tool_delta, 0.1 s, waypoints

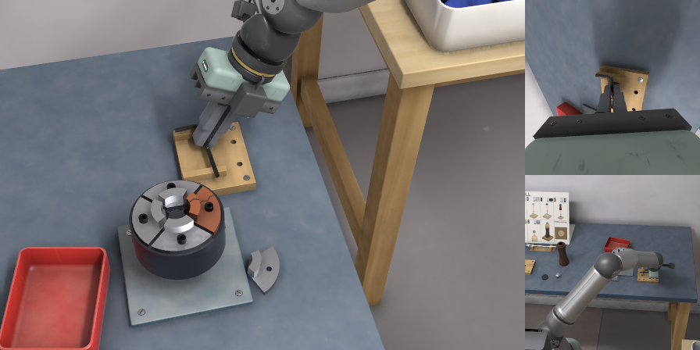R -68 734 679, -48 87 -15, 82 50 26, 4. Camera 768, 1 77 64, 100 -1 0

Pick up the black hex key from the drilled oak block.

R500496493500501501496
